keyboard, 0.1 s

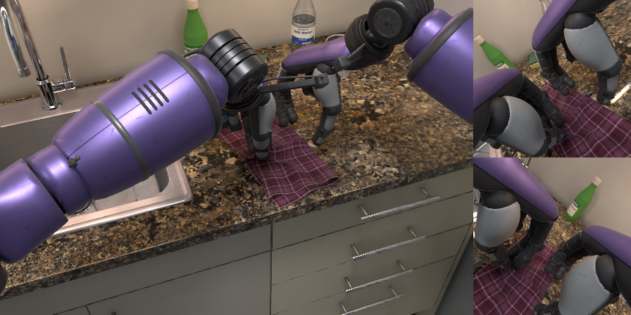R 120 659 825, -9 99 -8, -61 1 79, 70, tips 26 34 218, 41 130 219, 11 130 219, -17 70 116, -37 69 104. L 23 669 769, 12 99 0, 10 -1 -100, 0, tips 28 -73 215, 41 -96 218, 11 -95 217, -18 -75 98, -39 -73 89. Camera 713, -3 67 74, 100 4 0

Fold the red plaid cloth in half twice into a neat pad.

R> d1 f2 s2 x1 L> d1 f5 s2
